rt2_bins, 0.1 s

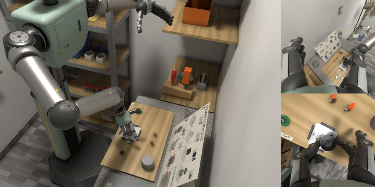R 458 -70 87, 25 18 -95, 58 -82 0, 38, tips 0 -29 145, 23 78 145, 0 27 147, -23 78 145. L 493 131 601, 69 -60 -41, -70 -69 -16, 126, tips 0 76 145, 23 -74 147, 0 -74 147, -23 -74 147. Camera 799 -782 1085, -27 68 -69, 92 39 2

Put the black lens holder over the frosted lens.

0 125 134 122 128 128 130 207 128 128 128 128 128 128 128 128 128 128 128 128 128 128 128 128 128 128 0 128 128 128 128 128 128 128 128 128 128 128 128
